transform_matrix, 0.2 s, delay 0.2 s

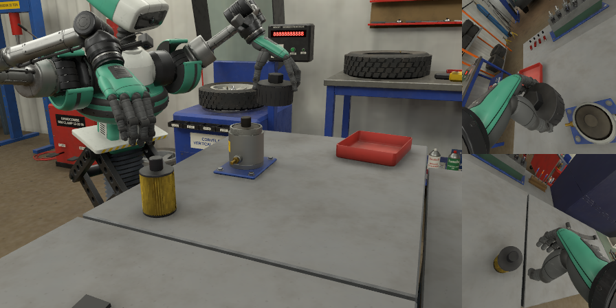R 594 -290 178, 0 1 -100, 100 -6 0, 54, tips 15 12 124, 21 81 126, 4 81 125, -12 82 122, -27 84 109. L 547 174 216, -1 -1 -100, -83 -55 2, 93, tips 14 5 124, 22 -104 125, 3 -102 126, -13 -98 122, -28 -98 105. Base. Camera 1255 -670 369, -69 66 -30, 69 72 -2
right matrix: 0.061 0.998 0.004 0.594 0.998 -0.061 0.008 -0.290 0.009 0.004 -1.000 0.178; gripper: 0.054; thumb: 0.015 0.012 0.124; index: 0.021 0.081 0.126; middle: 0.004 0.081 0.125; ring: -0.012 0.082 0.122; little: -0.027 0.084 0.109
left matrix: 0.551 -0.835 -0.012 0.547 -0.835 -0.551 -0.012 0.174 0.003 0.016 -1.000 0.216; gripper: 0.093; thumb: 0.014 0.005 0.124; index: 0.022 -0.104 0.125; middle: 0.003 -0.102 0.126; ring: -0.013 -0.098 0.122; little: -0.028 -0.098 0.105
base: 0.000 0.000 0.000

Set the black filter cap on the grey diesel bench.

right matrix: 0.061 0.998 0.004 0.594 0.998 -0.061 0.008 -0.290 0.008 0.004 -1.000 0.178; thumb: 0.015 0.012 0.125; index: 0.021 0.082 0.126
left matrix: 0.279 -0.960 -0.006 0.553 -0.960 -0.279 -0.013 0.214 0.011 0.009 -1.000 0.213; gripper: 0.078; thumb: 0.018 -0.055 0.116; index: 0.019 -0.072 0.129; middle: 0.005 -0.078 0.124; ring: -0.010 -0.088 0.123
